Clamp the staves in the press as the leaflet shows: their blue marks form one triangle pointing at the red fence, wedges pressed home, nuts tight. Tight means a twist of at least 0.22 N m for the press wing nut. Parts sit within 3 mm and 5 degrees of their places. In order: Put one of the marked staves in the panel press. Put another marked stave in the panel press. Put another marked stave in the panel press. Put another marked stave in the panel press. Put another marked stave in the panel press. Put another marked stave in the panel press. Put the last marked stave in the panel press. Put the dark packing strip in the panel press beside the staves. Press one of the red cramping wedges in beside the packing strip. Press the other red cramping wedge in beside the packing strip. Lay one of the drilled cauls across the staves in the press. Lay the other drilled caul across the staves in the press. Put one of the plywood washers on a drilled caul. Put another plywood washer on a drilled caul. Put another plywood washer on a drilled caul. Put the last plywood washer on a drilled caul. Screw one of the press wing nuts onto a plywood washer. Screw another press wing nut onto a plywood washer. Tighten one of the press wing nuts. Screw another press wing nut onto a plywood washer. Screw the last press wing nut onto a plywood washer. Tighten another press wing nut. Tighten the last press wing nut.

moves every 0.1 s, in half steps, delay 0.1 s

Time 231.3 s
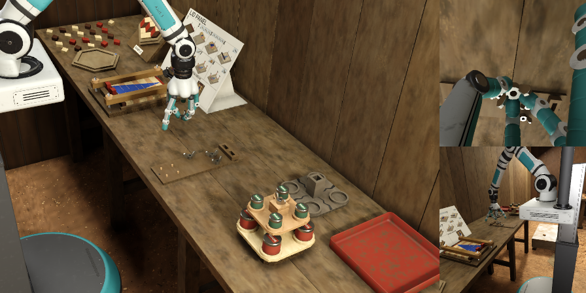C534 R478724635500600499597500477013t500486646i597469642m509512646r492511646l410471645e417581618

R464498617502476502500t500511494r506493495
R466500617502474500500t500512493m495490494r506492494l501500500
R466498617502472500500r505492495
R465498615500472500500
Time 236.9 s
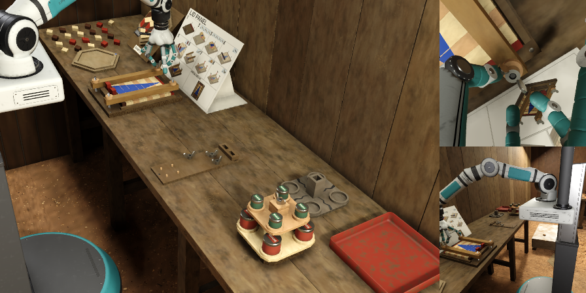C534 R449732748500600500586500551045t500469645i610464632m518524647r483524646l388464629e404620670

R520500549i504499496
R545500522t500502501
R555500487t500504500
R539496458t500505499
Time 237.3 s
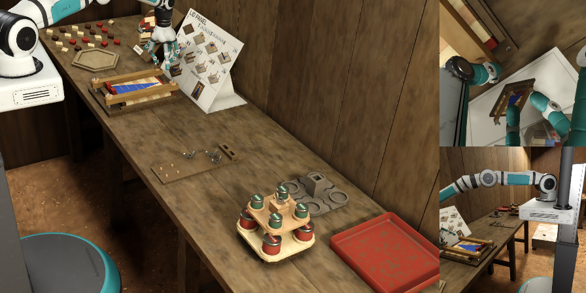C534 R454732756499600500586501551047t500465648i611464631m518524647r483524646l388464629e404634673

R512498438t500506498
R479496445
R449498469
R442500505t500497501
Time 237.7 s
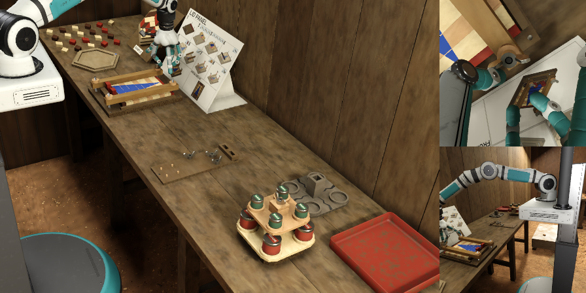C534 R455732746500600500586500550041t500474645i611464631m518524647r483524646l388464629e406624670

R461500540
R494500554t500496502
R531498543t500497501
R551498512
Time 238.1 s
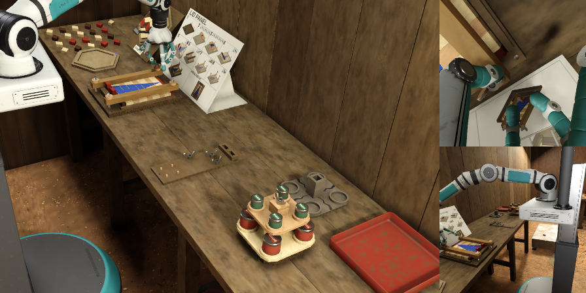C534 R449732754500600500586500551045t500468648i611464631m518524647r483524646l388464629e403627673

R550498472t500502499
R528496448t500504499
R490496439t500504499
R459498455t500502499
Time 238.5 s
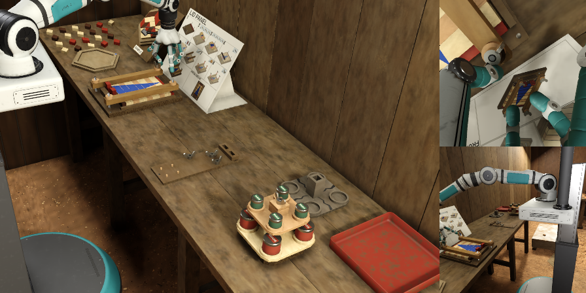C534 R456732748500600500586500550042t500472646i611464631m518524647r483524646l388464629e406626670

R442500493
R450500528t500497501
R483500548t500496501
R518500549t500497501
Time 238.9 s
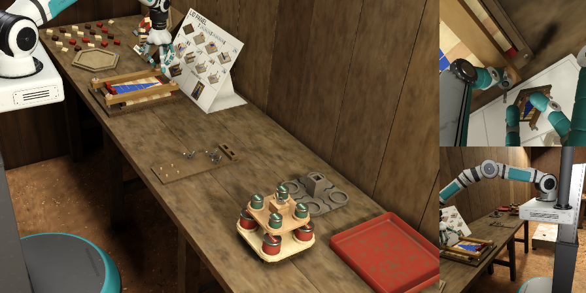C534 R448733750500600500586500551043t500471646i611464631m518524647r483524646l388464629e403622671

R545500522t500499500
R555498489t500502500
R537496458
R511496441t500504499
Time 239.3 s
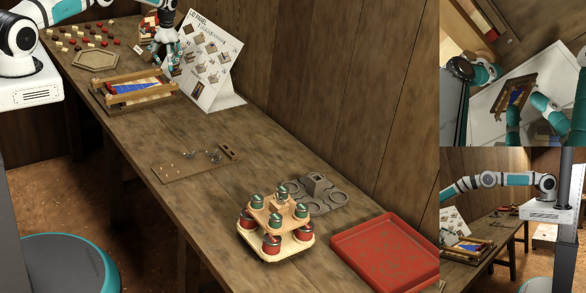C534 R457733754499600500586501550046t500467647i611464631m518524647r483524646l388464629e405635673

R481496447t500503499
R461498465
R455498490
R463498507t500497501
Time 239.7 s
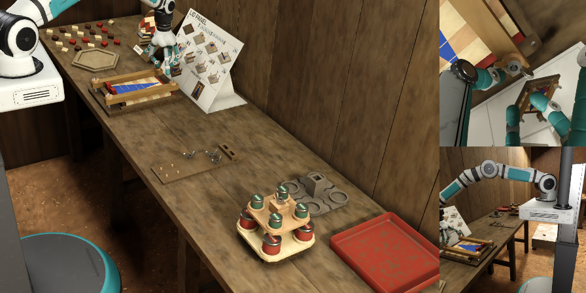C534 R452733746500600500586500550042t500473646i611464631m518524647r483524646l388464629e405622670

R476498515t500497501
R487498515t500496501
R496498509
hold
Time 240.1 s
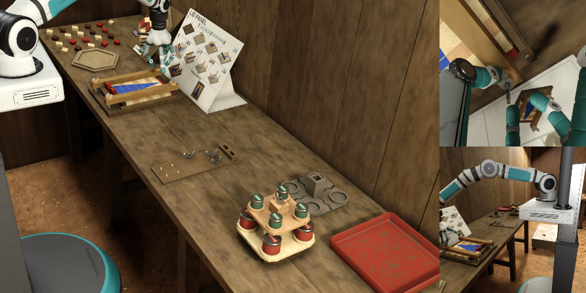C534 R448733749500600500586500551044t500470646i611464631m518524647r483524646l388464629e403621671

Rt500499501
hold
Rt500499500i502499498m499498499
R501494494t500500499m497495500r502497501
R504490487
R504482489t500501500m497496500r502496500
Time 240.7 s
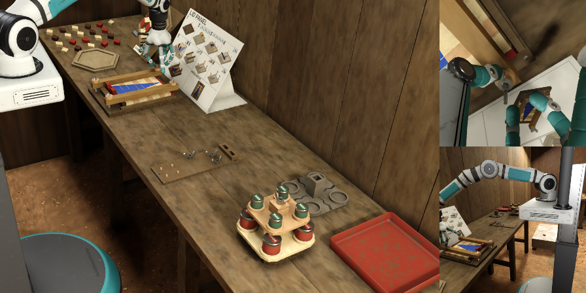C534 R448733749500600500586500551044t500468647i611464631m517523647r483524646l388464629e403622671

R502476491t500500501m497496499r503495499
R501468496t500503499r502497498l500500501
R499466494t500501500m499499500r501499500l500499500
R497474476t500504500r501498501
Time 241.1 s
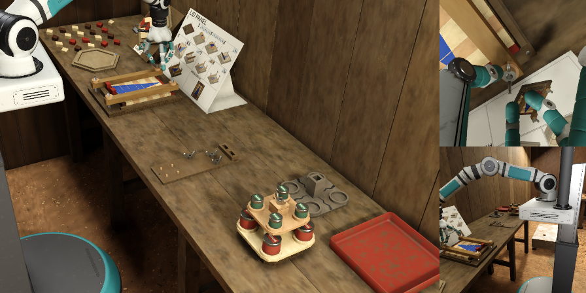C534 R449728748500600500586500551035t500469647i611464631m514518646r486519646l387464629e402618670

R497482454t500504501r501499501
R503490424500494500500t500505500m499499500
R511494400500486500500t500506500
R520498386500478500500t500504498m497497498r503497498l500501501
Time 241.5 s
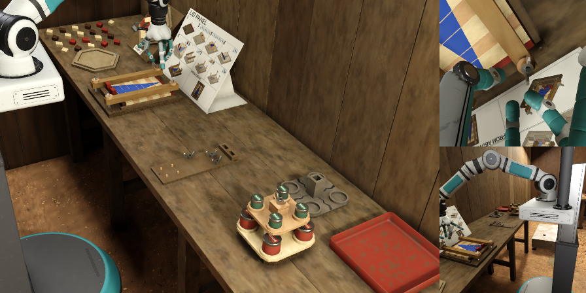C534 R449725739500600500585500552031t500474647i611464631m513518647r487518647l388463629e402608665

R526500381500474500500t500501500m499500500r500499500l499500500
R532502382498470500500t500501500i502499498m500501500
R535504385498468500500m501501501r499501501
R537506387500466500500
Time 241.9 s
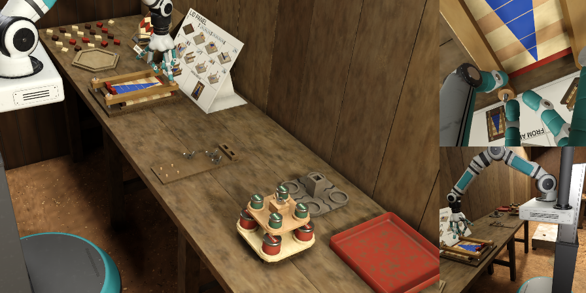C534 R456725711500600500572500570027t500478646i612463630m512517646r487517647l387463629e407594651

R537508387500466498500i501500499
R537508389498464498500
R538508391498462500500
R540508390500460500500
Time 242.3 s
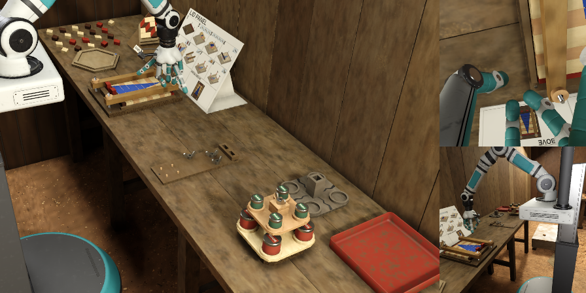C534 R463727690500600500554500584027t500478646i612463630m513517647r487517647l387463629e411590643

R540510390500460500500
R540508390498460500500
R540508390500462498500
R539510388500462498500
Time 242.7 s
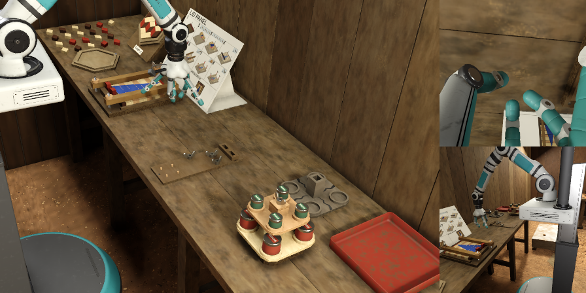C534 R472729667499600500527500596027t500478646i611464631m513517647r487517647l387463629e416588633

R540510390500462498500
R540510390498464500500
R539508388498464500500
R541508386500466500500
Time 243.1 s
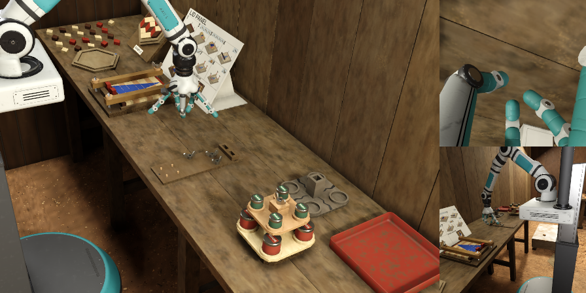C534 R480732644500600501500499600027t500478646i611464631m513517647r487517647l387463629e422588621

R539510388500470498500
R538510393498474498500
R535508399498478498500
R529506419500484500500
